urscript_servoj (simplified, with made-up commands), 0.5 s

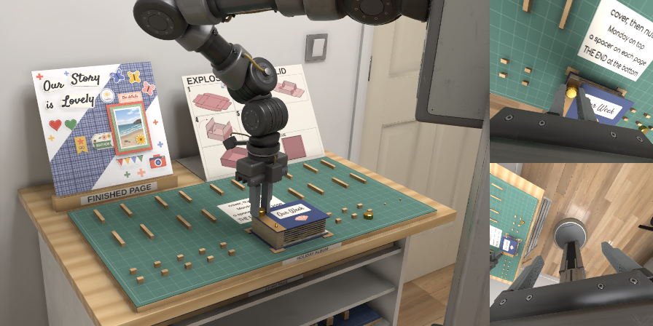R joints 158 7 -123 137 -27 33 -141, 305 -86 1318, 0 0 -100, 0 -100 0, 110. L joints 37 83 -90 125 -46 -32 -1, 211 464 916, 0 0 -100, 87 -50 0, 21. Torso joints 918. Base. Camera -842 189 1448, 89 27 -37, 30 -95 3
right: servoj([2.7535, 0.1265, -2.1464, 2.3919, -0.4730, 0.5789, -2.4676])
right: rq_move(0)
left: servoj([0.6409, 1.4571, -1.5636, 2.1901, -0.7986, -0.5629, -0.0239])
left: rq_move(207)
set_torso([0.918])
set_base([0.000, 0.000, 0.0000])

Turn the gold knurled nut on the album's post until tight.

right: servoj([2.7541, 0.1268, -2.1459, 2.3927, -0.4728, 0.5787, -2.4669])
left: servoj([0.6144, 1.4603, -1.5385, 2.1891, -0.7913, -0.5599, -1.1696])
left: rq_move(228)
set_base([0.000, 0.000, -0.0002])
